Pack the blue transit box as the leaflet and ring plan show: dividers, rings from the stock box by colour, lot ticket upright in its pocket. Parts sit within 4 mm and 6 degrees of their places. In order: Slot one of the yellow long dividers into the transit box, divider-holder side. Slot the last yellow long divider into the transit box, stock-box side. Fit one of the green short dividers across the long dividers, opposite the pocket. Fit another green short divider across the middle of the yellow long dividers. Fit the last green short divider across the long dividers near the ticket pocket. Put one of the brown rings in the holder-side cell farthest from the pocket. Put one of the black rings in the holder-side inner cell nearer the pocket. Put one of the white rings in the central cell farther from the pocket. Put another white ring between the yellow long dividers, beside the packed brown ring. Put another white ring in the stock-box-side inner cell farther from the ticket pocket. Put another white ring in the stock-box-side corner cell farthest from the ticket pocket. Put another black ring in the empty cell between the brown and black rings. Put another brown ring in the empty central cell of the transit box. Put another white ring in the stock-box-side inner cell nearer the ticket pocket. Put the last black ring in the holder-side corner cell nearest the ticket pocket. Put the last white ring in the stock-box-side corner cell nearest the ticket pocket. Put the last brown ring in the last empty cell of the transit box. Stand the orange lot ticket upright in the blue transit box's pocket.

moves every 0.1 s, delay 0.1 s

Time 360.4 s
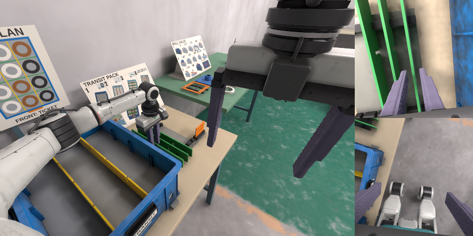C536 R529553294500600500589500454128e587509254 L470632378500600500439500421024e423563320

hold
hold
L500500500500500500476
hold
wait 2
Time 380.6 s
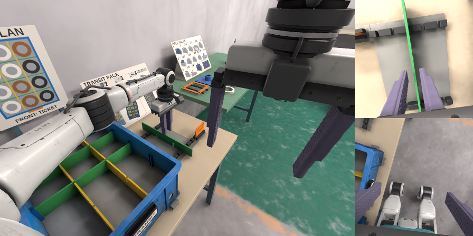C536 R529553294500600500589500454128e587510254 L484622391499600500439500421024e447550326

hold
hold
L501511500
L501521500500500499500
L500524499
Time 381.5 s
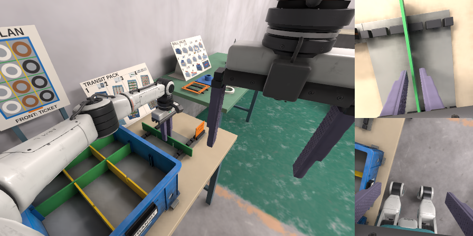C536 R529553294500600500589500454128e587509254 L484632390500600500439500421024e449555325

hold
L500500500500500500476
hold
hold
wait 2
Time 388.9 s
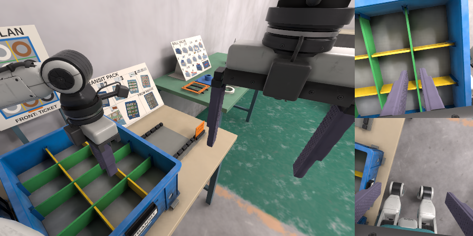C536 R529553294500600500589500454128e587509254 L451590314500600500579500439024e380539296

hold
B500500495
B500500482
B500500464
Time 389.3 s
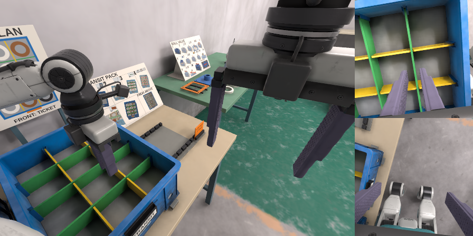C536 R529553294500600500589500454128e587509255 L451590314500600500579500439024e380540296

L501500500 B500500449
R502500499 L502500500 B500500442
B500500443
R500500500 B500500452
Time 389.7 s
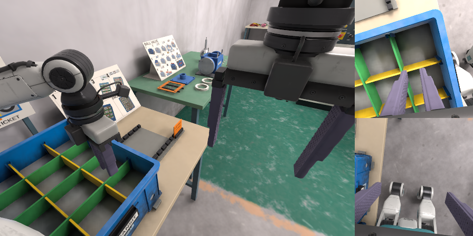C536 R529553294500600500589500454128e586509256 L452590314500600500579500439024e378540294

L499500500 B500500467
B501500485
R498500500 L498500500 B508500497
B522500502
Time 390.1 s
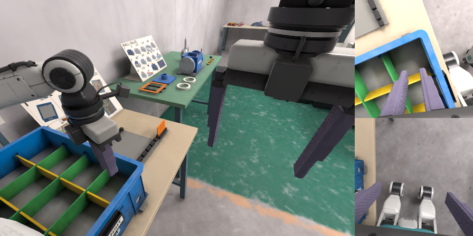C536 R529553294500600500589500454128e588510254 L451590314500600500579500439024e380540297

B537500501
B549500500
B554500500
B551500500
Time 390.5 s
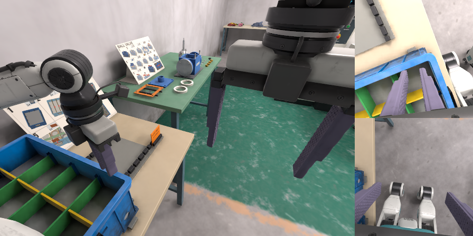C536 R529553294500600500589500454128e586509251 L451590314500600500579500439024e379539293

R500500500 B542500500
B529500500
B512500500
B501500504
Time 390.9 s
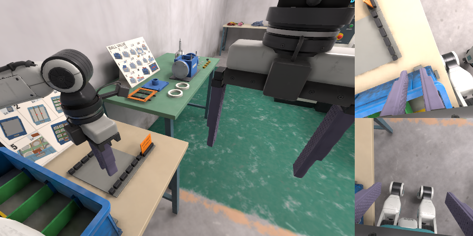C536 R529553294500600499589500454128e587509253 L451590314500600500579500439024e380539295

B498500511
B499500520
B500500529
B500500537
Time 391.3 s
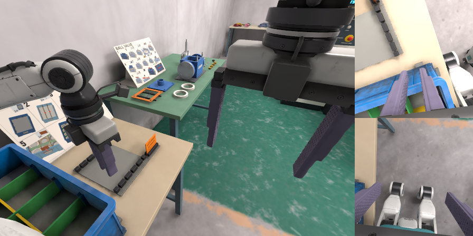C536 R529553294500600500589500454128e588509253 L451590314500600500579500439024e381539297

R499500500 L499500499 B500500545
B501500552
R499500500 B501500559
B500500564
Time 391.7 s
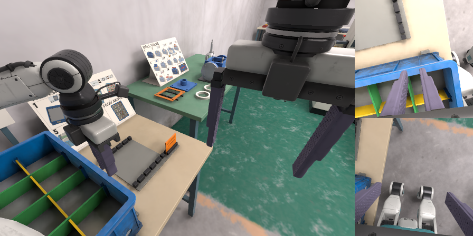C536 R529553294500600500589500454128e588509252 L451590314500600500579500439024e382539298

B500500569
L499500499 B500500573
R500500501 B500500577
B500500579
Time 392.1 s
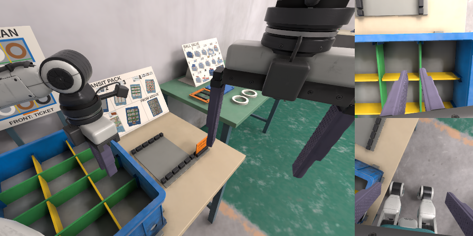C536 R528553294500600500589500454128e588509251 L451590314500600500579500439024e382539299

B500500581
B500500581
B500500580
B500500579
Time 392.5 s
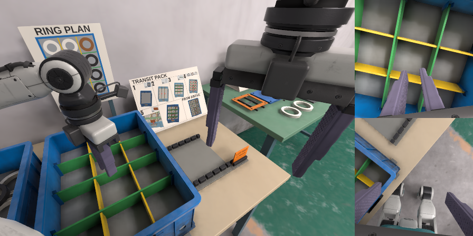C536 R528553294500600500589500454128e587509254 L451590314500600500579500439024e380539296

B500500577
B500500573
B500500568
B500500563
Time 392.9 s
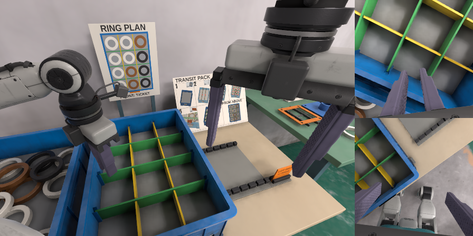C536 R528553294500600500589500454128e588509252 L451590314500600500579500439024e382539298

B500500558
B500500551
B500500544
L501500500 B500500536
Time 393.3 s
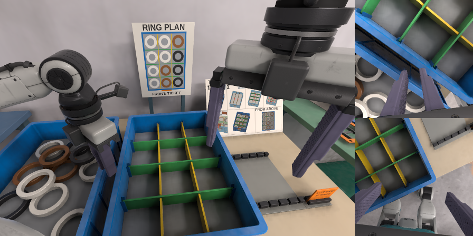C536 R528553294500600500589500454128e588509253 L451590314500600500579500439024e381539297

R501500499 B500500528
B500500519
B500500511
L501500501
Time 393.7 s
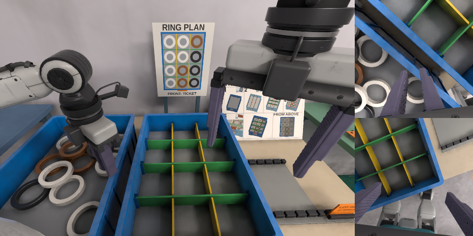C536 R529553294500600500589500454128e587509254 L451590314500600500579500439024e380539296

hold
hold
hold
hold
L492503506501500500500
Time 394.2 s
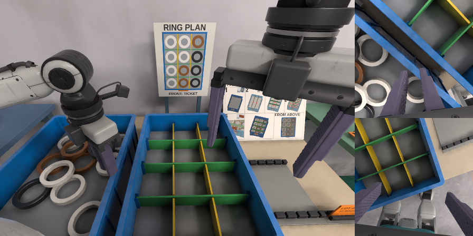C536 R529553294500600500589500454128e587509254 L451590314500600500579500439024e380540296

L483506514501500499500
L473509521502500498500
L467511526503500498500
L463512529504500498500
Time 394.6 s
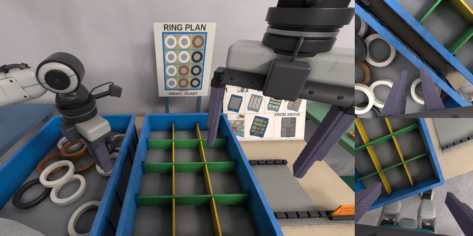C536 R529553294500600500589500454128e587509254 L444592319502600502579500439024e375538289

L463513529504500497500
L463513529504500497500
L462513529503500498500
L462512530503500498500
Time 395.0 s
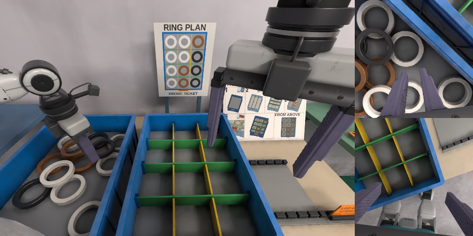C536 R529553294500600500589500454128e587509254 L430597330505600506579499439024e369534276

L463512530504500498500e497500491
L463513530504500498500
L463513530504500498500
L464512529504499498500
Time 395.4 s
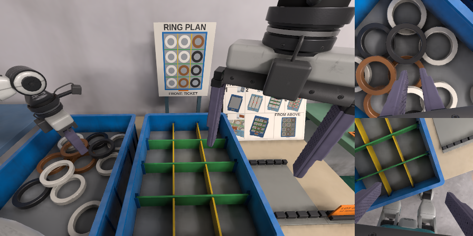C536 R529553294500600500589500454128e587509254 L414603343509599510579499439024e368533273

L467511526504499499500
L474509521503500499500
L483506515502500499500
L492503507
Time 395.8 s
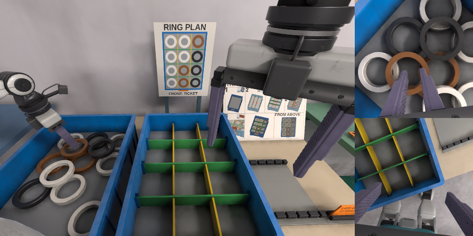C536 R529552294500600500589500454128e587509254 L397608356513598515579499439024e368533274

L498501502
hold
hold
hold
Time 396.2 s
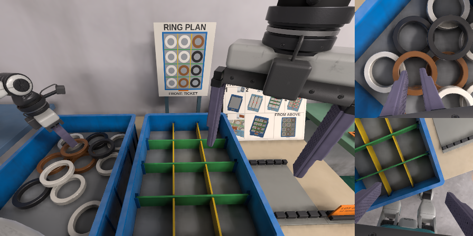C536 R529552294500600500589500454128e587509254 L395609358513598516579500439024e369534275

L500507500
L501514500
L501516500
L500514499
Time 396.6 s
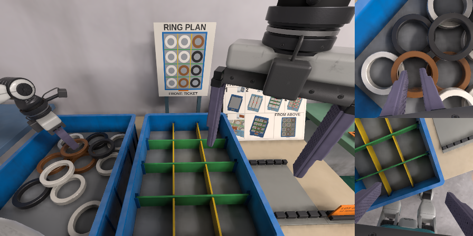C536 R529552294500600500589500454128e587509254 L395613358513598516579500439024e369534275

L500508499501500500500
hold
hold
hold
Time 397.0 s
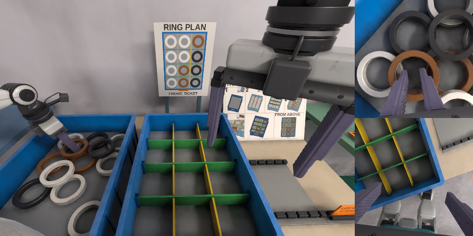C536 R529552294500600500589500454128e587509254 L395616357513598517579500439024e369534275

L500500500500500500527
hold
hold
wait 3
L501494501
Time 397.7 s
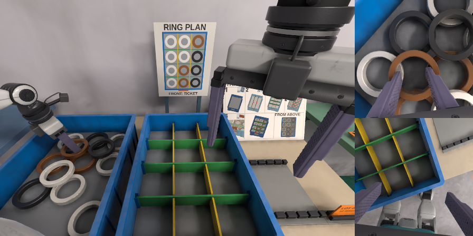C536 R529552294500600500589500454128e587509254 L395616357513598517579500439049e369534275

L503485501
L513479502
L527479504
L540481506
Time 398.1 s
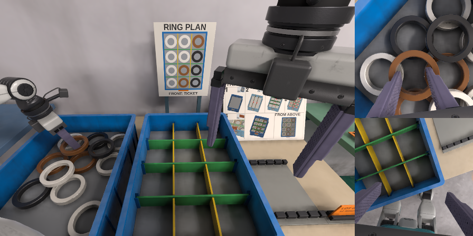C536 R529552294500600500589500454128e587509254 L398611358512598517579500439049e369534275

L546481507
L549480507
L550480507
L550481508
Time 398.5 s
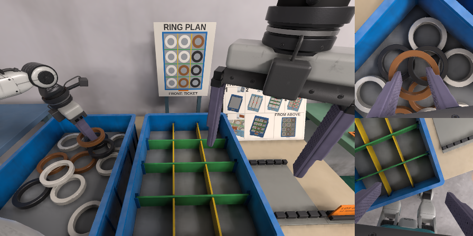C536 R529552294500600500589500454128e587509254 L417602361512598517579500439049e372537284

L550482508
L551484507e523506533
L551486507e526503532
L551490508
